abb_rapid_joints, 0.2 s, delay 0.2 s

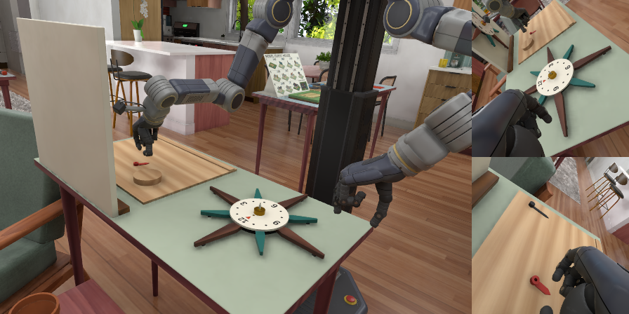R joints 23 30 -32 69 -20 -106 104, 487 -340 834, 0 0 -100, -22 -98 0, 22, tips 16 21 106, 17 72 108, 7 43 74, -10 40 66, -21 39 60. L joints 72 75 -106 80 117 -64 -86, 432 301 897, 0 0 -100, -13 99 0, 35, tips 15 -12 124, 15 -81 126, 7 -44 75, -10 -40 66, -22 -39 60. Torso joints 644. Base. Camera 1006 496 1217, -70 -62 -37, -68 73 6
T_ROB_R: MoveAbsJ [22.7,30.1,-32.5,69.4,-20.1,-106.3,103.5], vmax, fine, tool0;
T_ROB_R: g_MoveTo 21.7;
T_ROB_R: Set_thumb [16.4,21.1,106.3];
T_ROB_R: Set_index [16.7,72.2,107.6];
T_ROB_R: Set_middle [6.5,43.3,74.3];
T_ROB_R: Set_ring [-9.9,39.9,65.7];
T_ROB_R: Set_little [-21.4,38.7,59.5];
T_ROB_L: MoveAbsJ [71.9,75.3,-105.8,79.6,117.0,-64.4,-86.1], vmax, fine, tool0;
T_ROB_L: g_MoveTo 35.3;
T_ROB_L: Set_thumb [15.0,-12.3,124.3];
T_ROB_L: Set_index [14.7,-81.4,125.6];
T_ROB_L: Set_middle [6.5,-43.8,74.6];
T_ROB_L: Set_ring [-9.9,-40.3,66.4];
T_ROB_L: Set_little [-21.5,-39.1,60.0];
Set_torso [643.8];
Set_base [0.0,0.0,0.0];

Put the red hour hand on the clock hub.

T_ROB_R: MoveAbsJ [23.9,32.8,-31.7,58.5,-18.0,-100.8,110.0], vmax, fine, tool0;
T_ROB_R: Set_thumb [15.8,21.1,106.3];
T_ROB_R: Set_index [16.4,72.5,107.6];
T_ROB_R: Set_middle [6.5,43.3,74.4];
T_ROB_R: Set_ring [-9.9,40.0,65.8];
T_ROB_R: Set_little [-20.8,38.9,58.7];
T_ROB_L: g_MoveTo 35.0;
T_ROB_L: Set_thumb [15.1,-12.4,124.3];
T_ROB_L: Set_index [15.4,-80.8,125.3];
T_ROB_L: Set_middle [6.5,-43.8,74.7];
T_ROB_L: Set_ring [-10.2,-40.7,65.8];
T_ROB_L: Set_little [-21.3,-39.1,60.0];
